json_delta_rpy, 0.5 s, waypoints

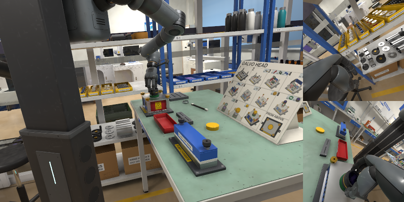R 465 -186 129, 0 0 -100, -100 -1 0, 50, tips 17 13 124, 26 79 125, 6 79 125, -13 41 66. L 301 375 88, 0 -1 -100, -71 -70 1, 12, tips 16 -32 123, 25 -61 124, 6 -61 125, -13 -40 67. Base. Camera -589 -522 377, 91 31 -28, 30 -95 -8

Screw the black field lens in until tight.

{"right": {"position": {"x": -0.6, "y": 0.2, "z": -0.4}, "rotation": {"roll": -0.1, "pitch": 0.4, "yaw": -15.6}, "grip": 0.31, "thumb": {"thumb_x": 4.6, "thumb_y": 44.6, "thumb_z": -14.0}, "index": {"index_x": -2.1, "index_y": -21.1, "index_z": -5.0}, "middle": {"middle_x": 0.0, "middle_y": -20.1, "middle_z": -7.1}, "ring": {"ring_x": 0.0, "ring_y": 0.0, "ring_z": -3.0}}, "left": {"position": {"x": -0.1, "y": -0.1, "z": 0.1}, "thumb": {"thumb_x": 0.0, "thumb_y": -0.1, "thumb_z": 0.0}, "index": {"index_x": -0.2, "index_y": -0.1, "index_z": 0.0}, "middle": {"middle_x": 0.0, "middle_y": -0.1, "middle_z": 0.0}, "ring": {"ring_x": -0.1, "ring_y": 0.0, "ring_z": 0.1}}}
